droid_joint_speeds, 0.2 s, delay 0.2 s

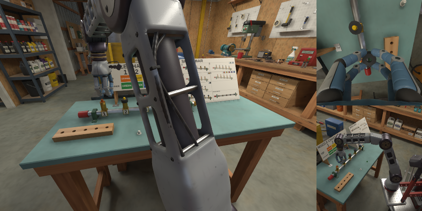R joints 11 20 81 0 80 -149, 866 -106 147, -1 1 -100, -74 67 1, 9, tips 19 -12 145, 18 12 145, -18 13 145, -18 -13 145. Torso joints 225. Base. Head -47 27. Camera 312 123 366, 61 -65 -46, -73 -68 0

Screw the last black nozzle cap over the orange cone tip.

[-0.09, 0.11, -0.14, -0.02, -0.01, -0.24, 1.00, 0.000, 0.000, 0.000, 0.000, 0.000, 0.000, 0.000, 0.000, 0.000, 0.000, 0.000, 0.000, 0.000, 0.000, 0.000, 0.00, 0.00, 0.00]
